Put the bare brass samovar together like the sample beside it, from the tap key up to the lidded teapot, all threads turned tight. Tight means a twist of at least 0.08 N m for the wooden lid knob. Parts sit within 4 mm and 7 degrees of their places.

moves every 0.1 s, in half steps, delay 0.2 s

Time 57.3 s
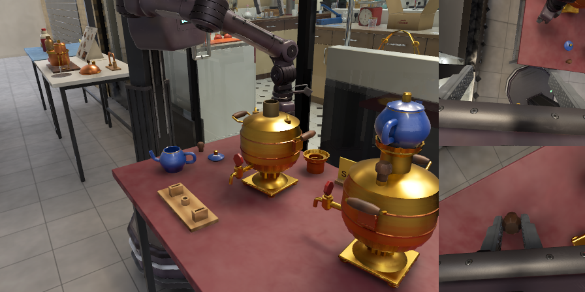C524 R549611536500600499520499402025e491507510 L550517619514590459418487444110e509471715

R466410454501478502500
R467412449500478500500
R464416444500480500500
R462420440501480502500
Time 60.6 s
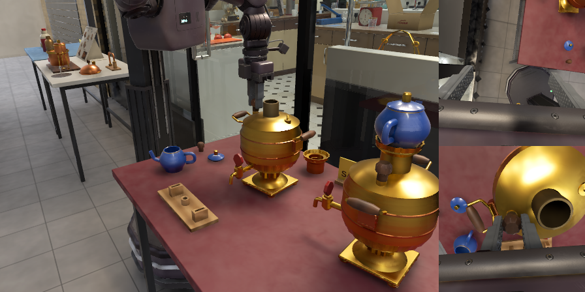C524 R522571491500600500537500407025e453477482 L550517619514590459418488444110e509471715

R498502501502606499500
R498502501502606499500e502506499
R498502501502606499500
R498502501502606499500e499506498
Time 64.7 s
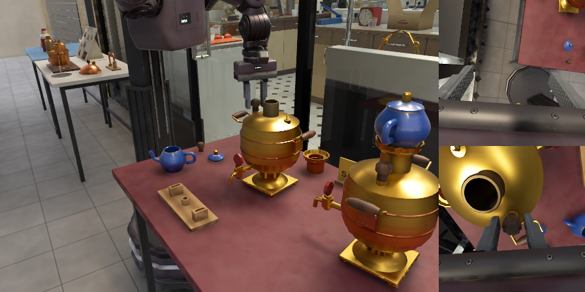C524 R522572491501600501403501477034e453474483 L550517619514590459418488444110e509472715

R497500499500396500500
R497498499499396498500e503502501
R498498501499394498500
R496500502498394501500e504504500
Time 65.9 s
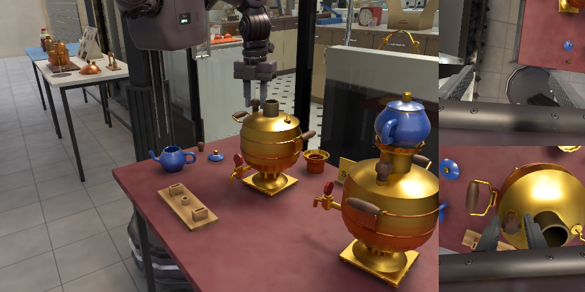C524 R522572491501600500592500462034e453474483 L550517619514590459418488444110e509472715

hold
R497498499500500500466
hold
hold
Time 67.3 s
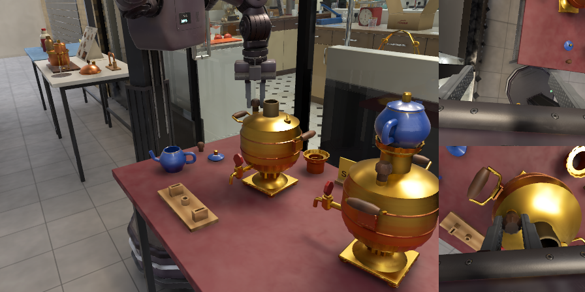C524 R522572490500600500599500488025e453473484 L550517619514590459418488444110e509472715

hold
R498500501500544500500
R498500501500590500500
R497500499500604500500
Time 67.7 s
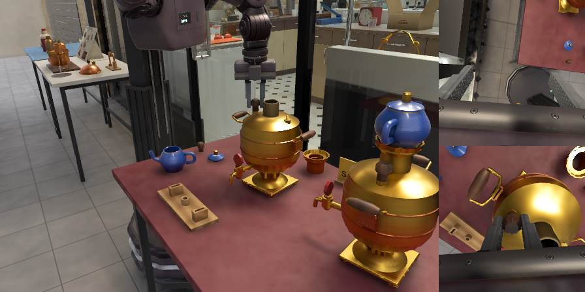C524 R522572491500600500599500483025e453473484 L550517619514590459418488444110e509472715

R497500499500604500500
R497500499500606500500
R497500499502604499500e501514497
R497500499502604499500
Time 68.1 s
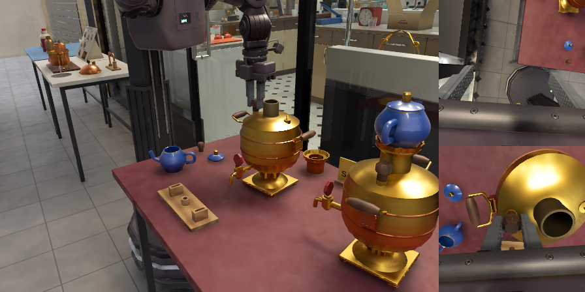C524 R522572491500600500557500418025e453478482 L550517619514590459418488444110e509472715

R497500499502606499500
R498500501502606499500e503498501
R498502501503604501500
R498500501502604499500e503500501
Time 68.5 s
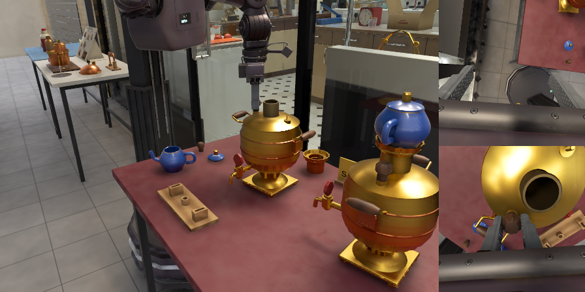C524 R522572491501600500480500402025e452481481 L550517619514590459418488444110e509472715

R497500499502604499500e503500501
R497500499502604499500
R497500499502606499500e499506498
R497502499502606499500e503494503
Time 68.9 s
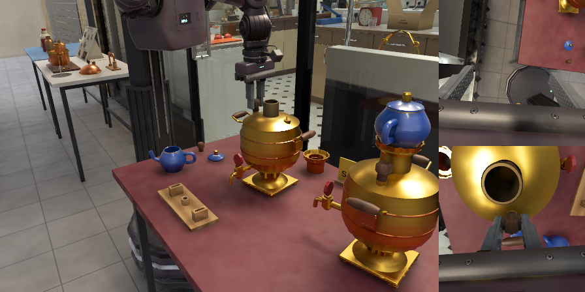C524 R522572491500600500416500446025e452480481 L550517619514590459418488444110e509472715

R497500499502604499500
R497500499502604499500e500500500
R497502499502604499500
R497502499500604500500e499506498
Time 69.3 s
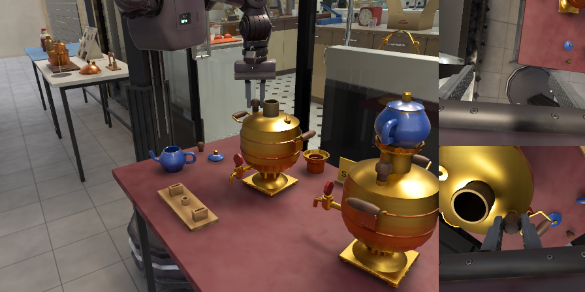C524 R522572491501600501403500524025e452481481 L550517619514590459418488444110e509472715

R496502500502606499500e501494502
R496502500502606499500
R496502500500604500500e502506499
R496502500502604499500e505500502
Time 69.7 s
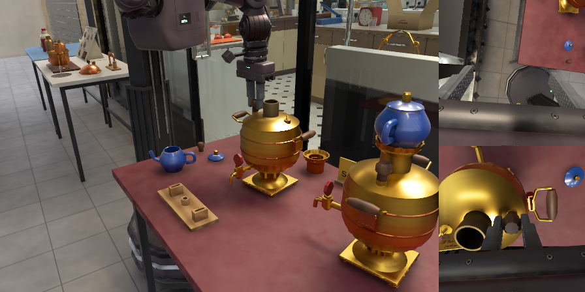C524 R523572491501600500450500587025e452480481 L550517619514590459418488444110e509472715

R496502500502604499500
R496502500502604499500e503500501
R496502500502598499510e506492504
R496502500502560499509
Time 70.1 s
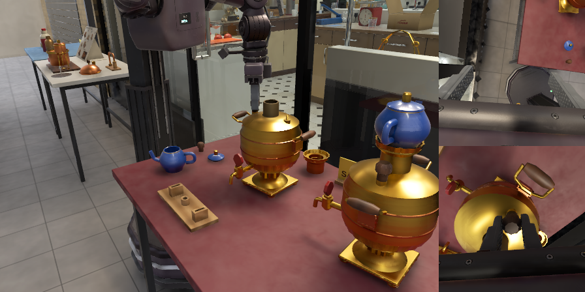C524 R522572491501600500527500596025e451481481 L550517619514590459418488444110e509472715

R496502502502520499500
hold
hold
hold
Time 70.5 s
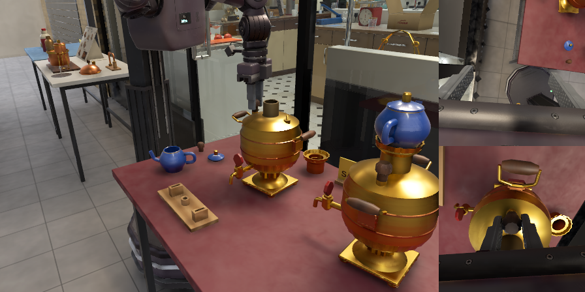C524 R522572491501600500561500579033e452480481 L550517619514590459418488444110e509472715

hold
hold
R498498501500454500500
R498498501500410500500
R497498499500398500500e508482508
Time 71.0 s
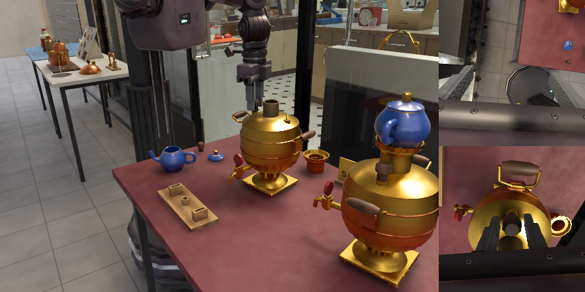C524 R522572491501600500560499580034e451480481 L550517619514590459418488444110e509472715

R497498499498396501500
R498498501497394499500
R498500501499396498500e508484508
R498498501500396500500
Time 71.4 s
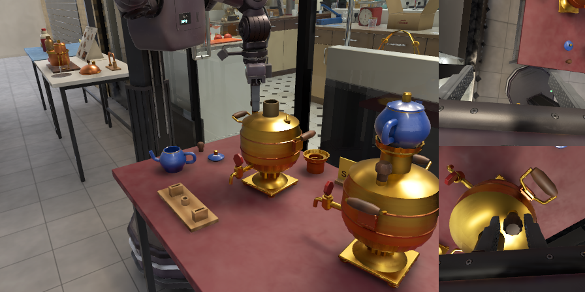C524 R522572490501600500491500600034e452477482 L550517619514590459418488444110e509472715

R496498502500396500500e506494504
R498498501499396498500
R497500499499394498500e502506499
R497500499497394499500
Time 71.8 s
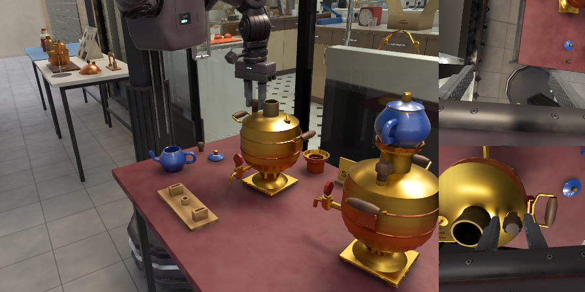C524 R522572491501600501422500563034e453474483 L550517619514590459418488444110e509472715

R496500500498396501500e504502500
R498498501500396500500
R498500501500396500500e505500502
R498498501499396498500e504506500
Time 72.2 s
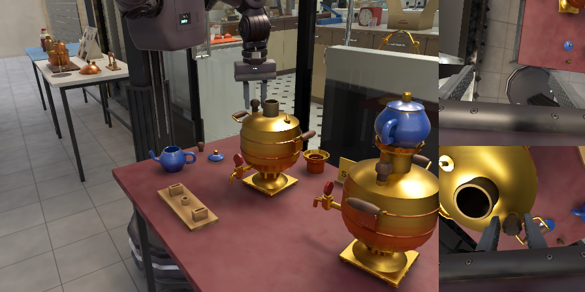C524 R522572491501600501401501487034e453474483 L550517619514590459418488444110e509472715

R496498502499396498500
R497498499499394498500e504504500
R498498501497394499500
R498500501498396501500e505500502
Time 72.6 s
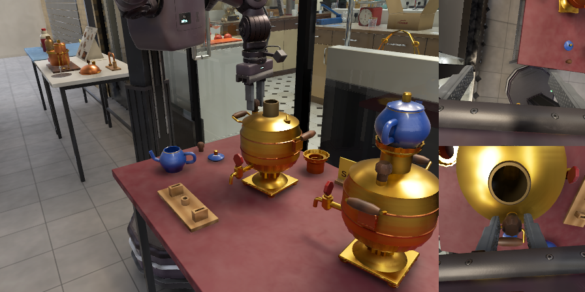C524 R522572491501600501441501420034e453474483 L550517619514590459418488444110e509472715

R498498501500396500500
R496500500500396500500e503500501
R497498499499396498500e502504499
R498500501500394500500
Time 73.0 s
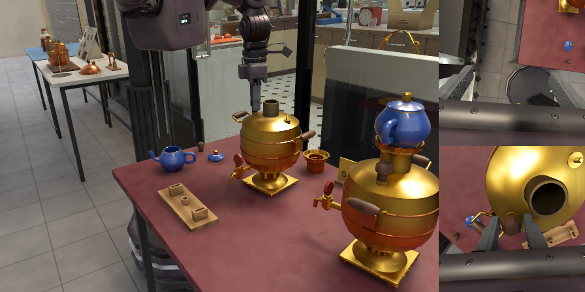C524 R522572491500600500517500401034e453474484 L550517619514590459418488444110e509472715

R498500501498394501500e504504500
R498498501499396498500
R497500499500404500500
R497498499500440500500
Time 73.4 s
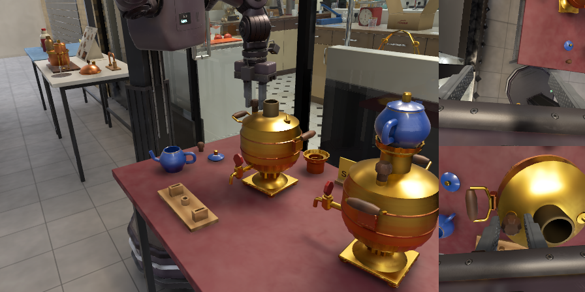C524 R522572491500600500583500444034e453474484 L550517619514590459418488444110e509472715

hold
R498498501500496500500
R498500501500500500466
hold
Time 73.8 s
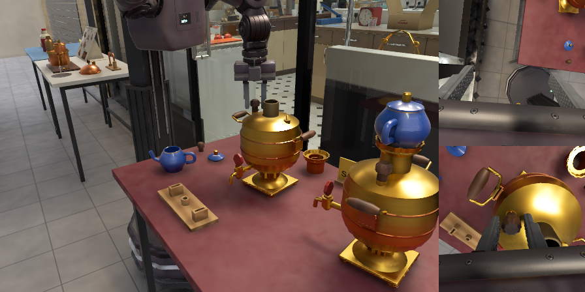C524 R522572491501600500599500488034e453473484 L550517619514590459418488444110e509472715

hold
hold
hold
hold
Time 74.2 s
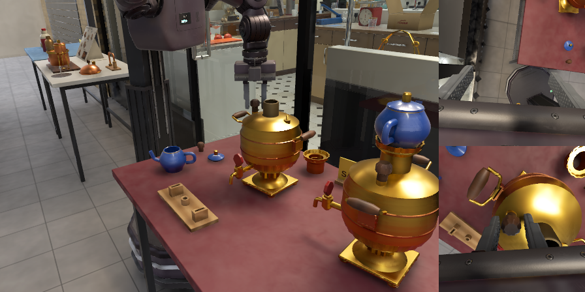C524 R522572491500600500599500488034e454473484 L550517619514590459418488444110e509472715

hold
hold
R498498501500544500500
R498498501500590500500
R496498500500604500500
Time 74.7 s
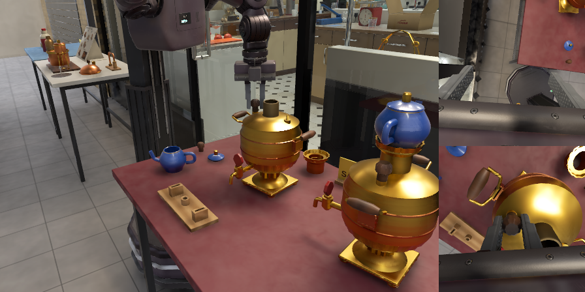C524 R522572491500600500599500483025e454473484 L550517619514590459418488444110e509472715

R496498500500604500500
R498498501500604500500
R498498501502604499500e500516496
R498498501502604499500
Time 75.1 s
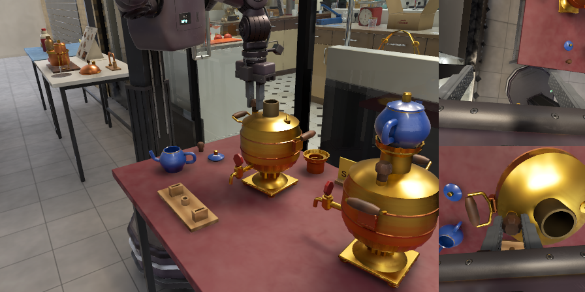C524 R522572491500600500557500418025e452477482 L550517619514590459418488444110e509472715

R498498501500606500500
R497500499500606500500e504506500
R497500499502604499500e503494503
R498498501502604499500
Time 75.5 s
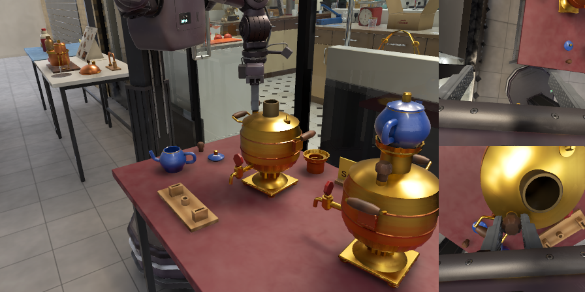C524 R522572491500600500480500402025e452481481 L550517619514590459418488444110e509472715

R498498501502604499500e502506499
R498500501502604499500e503498501
R498500501502604499500
R498500501502606499500e503500501
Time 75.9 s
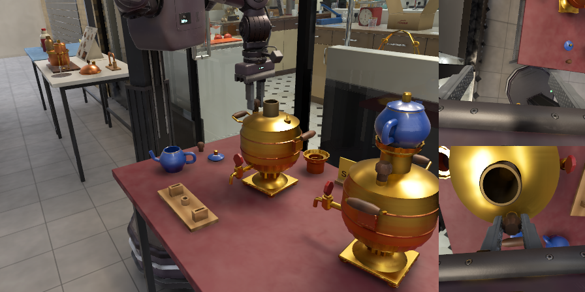C524 R522572491500600501416501446025e452481481 L550517619514590459418488444110e509472715

R496500500502606499500
R497498499502604499500e499508498
R497500499500604500500e503494503
R497500499500604500500
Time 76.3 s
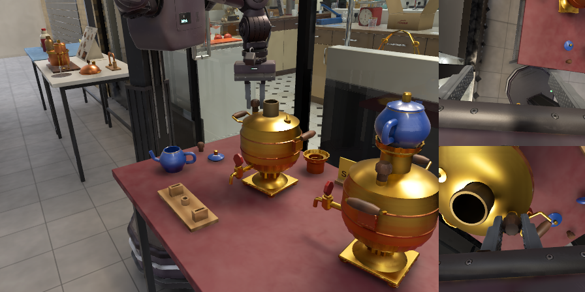C524 R522572491501600501401501514025e452481481 L550517619514590459418488444110e509472715

R498498501502604499500e502506499
R498498501502606499500e503492503
R498498501500606500500
R498498501500604500500e502504499
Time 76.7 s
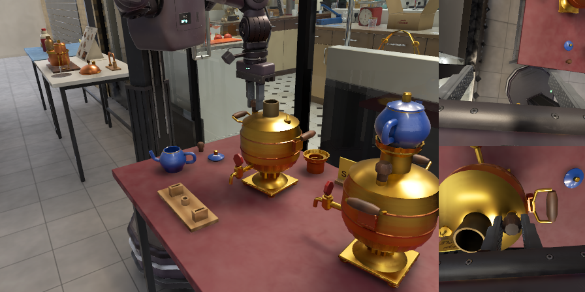C524 R522572491501600501450500586025e452481481 L550517619514590459418488444110e509472715

R497498499502604499500e503498501
R497498499500604500500
R496500502500598500510
R498500501500560500509
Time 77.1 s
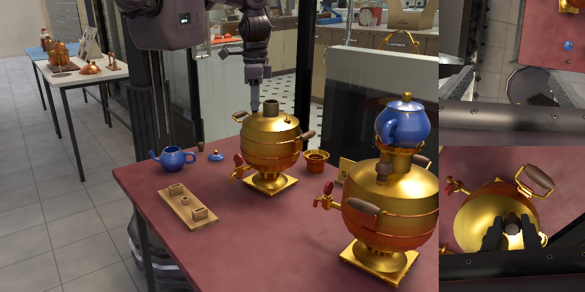C524 R522572490501600500527500596025e452481481 L550517619514590459418488444110e509472715

R498498501502520499500
hold
R496500500500500500500
hold
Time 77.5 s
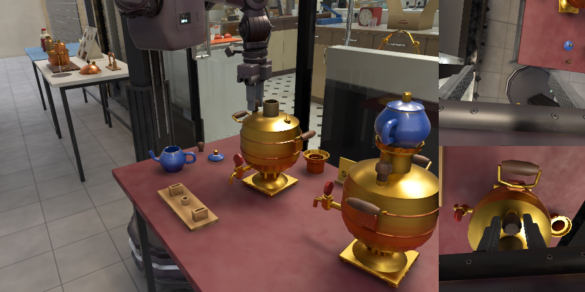C524 R522572491501600500560499580034e452483481 L550517619514590459418488444110e509472715

R498498501
hold
R498498501
hold
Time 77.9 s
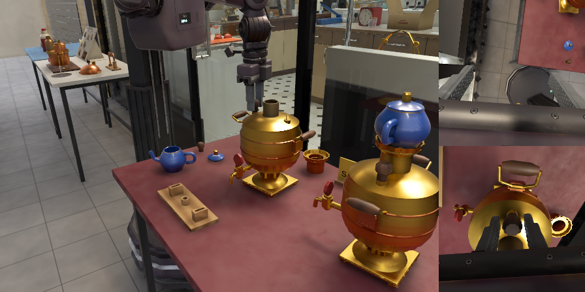C524 R522573491501600500560499580034e451483481 L550517619514590459418488444110e509472715

hold
R498500501499456498500e504486505
R498500501499410498500
R498498501500396500500
R497498499498396501500
R497498499497396499500e508480508
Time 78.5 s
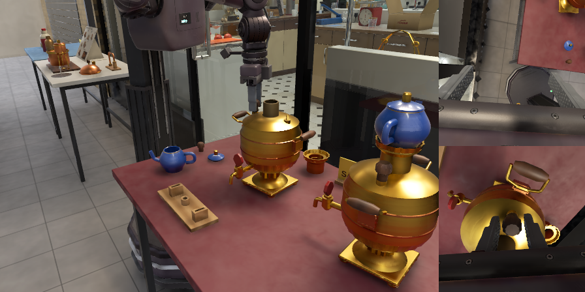C524 R522573491501600500530499595034e451481481 L550517619514590459418488444110e509472715

R496498502500396500500
R496498502500396500500
R498500501499394498500e509480509
R498498501499394498500
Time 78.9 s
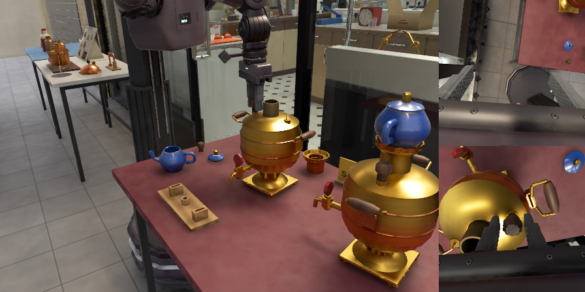C524 R522572491501600501453500588034e452477482 L550517619514590459418488444110e509472715

R498498501498396501500e505500502
R497500499498396501500
R497500499500396500500e502504499
R498498501499396498500
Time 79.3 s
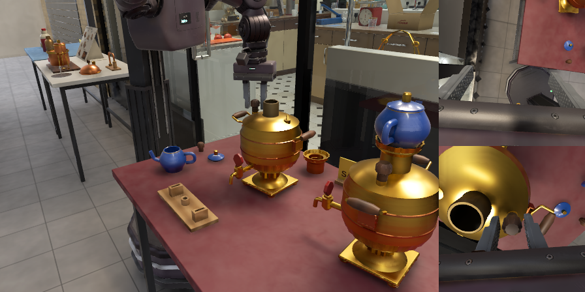C524 R522572491501600501404500527034e453474483 L550517619514590459418488444110e509472715

R496500500499396498500e503500501
R498498501499394498500e504504500
R498498501500396500500
R498498501498396501500e507504501
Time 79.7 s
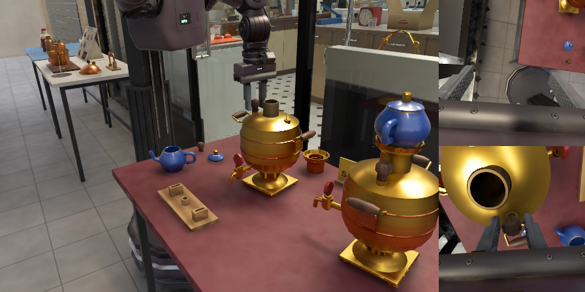C524 R522573491501600501414501449034e453474483 L550517619514590459418488444110e509472715

R497498499499394498500
R497500499499396498500e500500500
R498498501499396498500
R496500502500396500500e504504500
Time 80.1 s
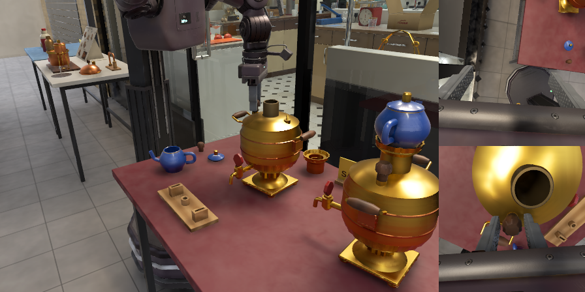C524 R522573491500600501477501403034e453474483 L550517619514590459418488444110e509472715

R498498501498396501500
R497500499498394501500e504504500
R498498501499394498500
R496500500500396500500
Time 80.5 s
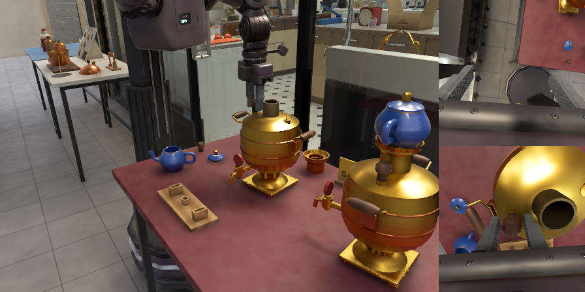C524 R522573491500600500554500416034e453474484 L550517619514590459418488444110e509472715

R497498499500404500500
R498498501500440500500
hold
R498500501500496500500
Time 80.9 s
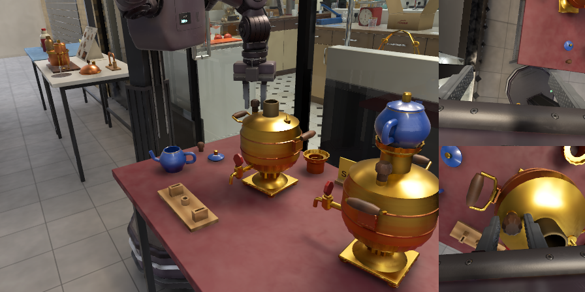C524 R522573490500600500598500479034e454472484 L550517619514590459418488444110e509472715

R497500499500500500466
hold
hold
hold
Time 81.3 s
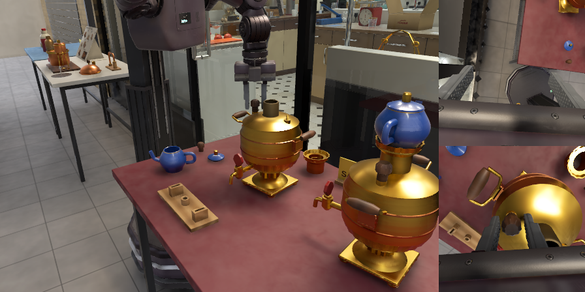C524 R522573491500600500599500488034e454472485 L550517619514590459418488444110e509472715

hold
hold
hold
hold
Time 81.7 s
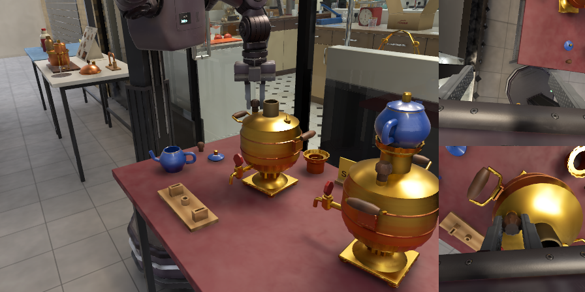C524 R522573491500600500599500488025e454472484 L550517619514590459418488444110e509472715

R498498501500544500500
R498498501500590500500
R498498501500604500500
R498500501500602500500
R497498499502604499500
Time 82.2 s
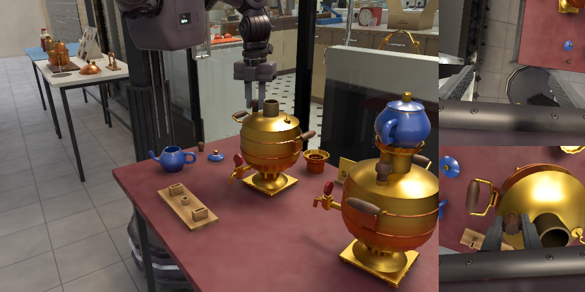C524 R522573491500600500589500455025e453474484 L550517619514590459418488444110e509472715

R497498499502604499500
R498500501500604500500
R498500501500604500500e501512497
R496498502502604499500
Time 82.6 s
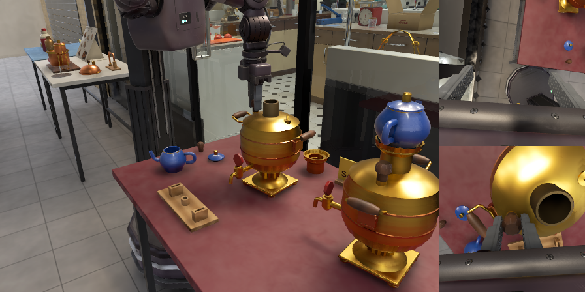C524 R522573491500600500521500402025e452479482 L550517619514590459418488444110e509472715

R496498502502604499500e500502500
R497500499502604499500
R498500501502604499500e502506499
R497500499502604499500e503492503
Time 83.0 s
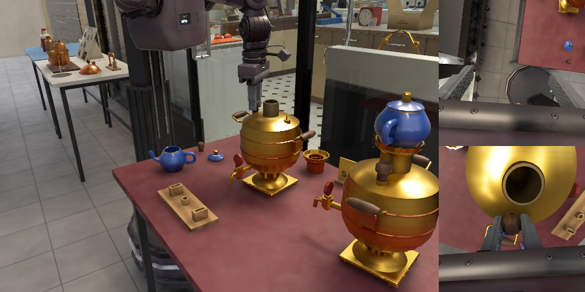C524 R522573491500600500453500412025e452481481 L550517619514590459418488444110e509472715

R497500499502604499500
R497500499502604499500e502508499
R498500501502604499500e503498501
R498500501502604499500
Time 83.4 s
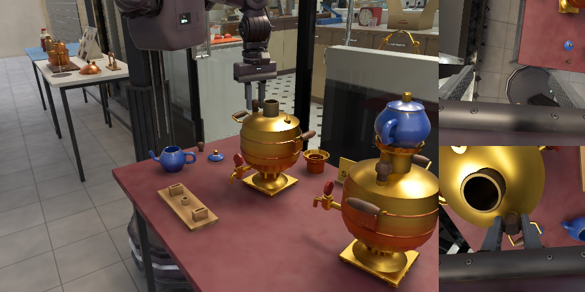C524 R522573491500600500402500482025e452481481 L550517619514590459418488444110e509472715

R497500499502604499500e500500500
R497500499502604499500e501494502
R497500499500598500500
R497500499500560500500
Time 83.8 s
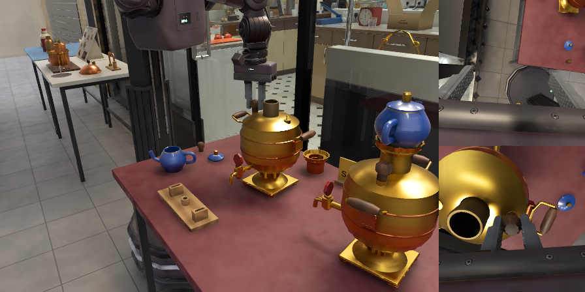C524 R522573491501600501419500558025e452481481 L550517619514590459418488444110e509472715

R495500498500522500500
hold
hold
R495498498500502500519
